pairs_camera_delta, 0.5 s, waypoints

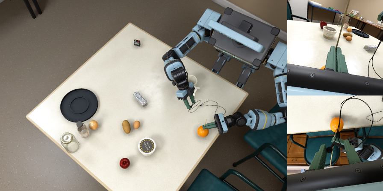R 275 51 1640, 40 80 46, 62 -60 50, 41. L 362 187 1669, -98 22 1, -19 -88 43, 1. Base. Camera 1680, -3 -49 -87

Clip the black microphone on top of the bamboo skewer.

R: position x=+0 y=+0 z=-1 grip=-10 | L: position x=+2 y=+4 z=+11 rotation rx=+0.5 ry=+0.0 rz=+0.0 grip=-1 | base forward=+0 left=+0 turn_left=+0.0
